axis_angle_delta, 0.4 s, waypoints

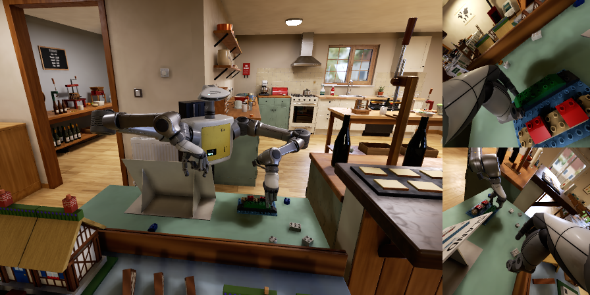R 464 -359 257, -2 -1 -100, 71 70 -2, 35, tips 13 16 134, 16 86 135, 6 47 80, -11 43 71. L 570 -30 49, 0 -1 -100, -71 70 0, 18, tips 15 -26 134, 17 -72 135, 7 -49 68, -11 -47 60. Base. Camera 1192 -796 637, -75 58 -30, 61 79 0

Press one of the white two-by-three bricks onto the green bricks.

right position: 0.0 0.0 0.0; gripper: 3.5; thumb: 0.0 0.0 0.0; index: 0.0 0.0 0.0; middle: 0.0 0.0 0.0; ring: 0.0 0.0 0.0
left position: 3.0 0.0 3.6; rotation: 0.00 -0.01 -1.00 1.5; gripper: 3.4; thumb: -0.2 0.9 0.0; index: 0.0 -1.2 0.0; middle: 0.0 0.1 0.9; ring: 0.0 0.3 0.9
base: 0.0 0.0 0.0
